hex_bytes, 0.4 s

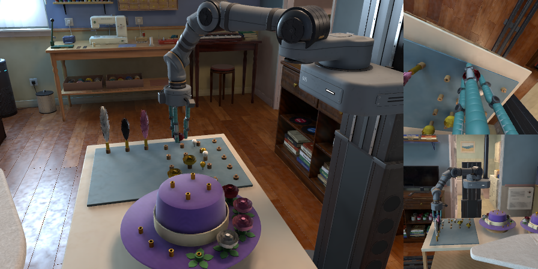R -89 537 1192, 0 100 0, 20 0 98, 39. Camera 1336, 0 41 91, 100 0 0

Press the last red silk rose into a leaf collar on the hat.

7FF7FF804800800800C5E
